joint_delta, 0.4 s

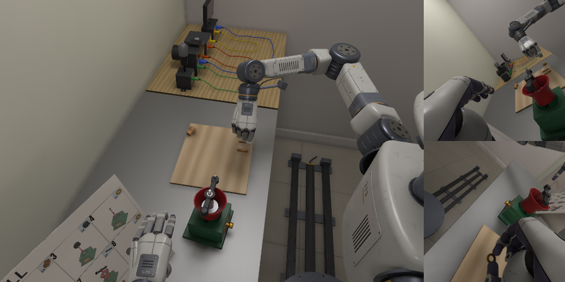R joints 109 75 -104 109 129 -77 -65, 425 -292 120, 0 -1 -100, -9 100 -1, 3, tips 17 33 107, 18 58 108, 6 45 64, -10 42 57, -22 41 52. L joints 58 52 -38 98 123 -64 -47, 539 149 203, 10 -56 -82, -15 81 -57, 96, tips 15 12 123, 21 -106 124, 4 -106 125, -13 -107 122, -28 -104 102. Torso joints 628. Base. Camera 375 408 835, 17 -67 -72, -97 -24 0

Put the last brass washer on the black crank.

R539403526556430631816497t500503498i500495498m500500500r500499500l500500500 L499500500500500500499500
